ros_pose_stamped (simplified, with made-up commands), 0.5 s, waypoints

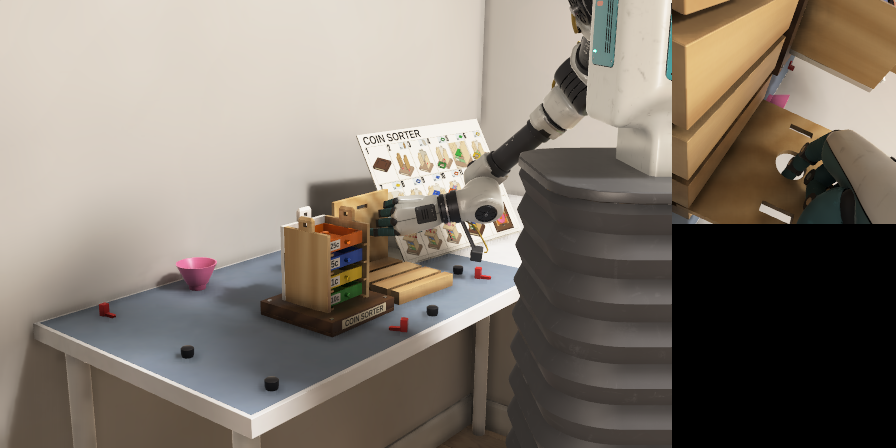R 314 -631 94, 68 -68 -27, 70 71 0, 36, tips 15 12 125, 16 82 126, 7 45 63, -10 42 57, -22 42 51. Base. Camera 380 1018 516, 1 -97 -24, -100 -1 -1
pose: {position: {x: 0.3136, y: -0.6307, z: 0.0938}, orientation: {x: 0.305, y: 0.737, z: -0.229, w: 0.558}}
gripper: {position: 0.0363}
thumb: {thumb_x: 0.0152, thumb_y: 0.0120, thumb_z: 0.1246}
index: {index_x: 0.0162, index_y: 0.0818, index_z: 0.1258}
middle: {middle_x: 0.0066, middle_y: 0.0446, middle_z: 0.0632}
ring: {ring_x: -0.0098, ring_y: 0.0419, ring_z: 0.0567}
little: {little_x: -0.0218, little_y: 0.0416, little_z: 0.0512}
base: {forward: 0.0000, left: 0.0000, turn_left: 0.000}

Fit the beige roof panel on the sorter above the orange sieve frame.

pose: {position: {x: 0.3335, y: -0.5946, z: 0.1537}, orientation: {x: 0.353, y: 0.709, z: -0.234, w: 0.564}}
gripper: {position: 0.0210}
thumb: {thumb_x: 0.0159, thumb_y: 0.0291, thumb_z: 0.1225}
index: {index_x: 0.0167, index_y: 0.0650, index_z: 0.1237}
middle: {middle_x: 0.0067, middle_y: 0.0451, middle_z: 0.0630}
ring: {ring_x: -0.0099, ring_y: 0.0424, ring_z: 0.0563}
little: {little_x: -0.0213, little_y: 0.0412, little_z: 0.0513}
base: {forward: -0.0001, left: -0.0001, turn_left: 0.000}
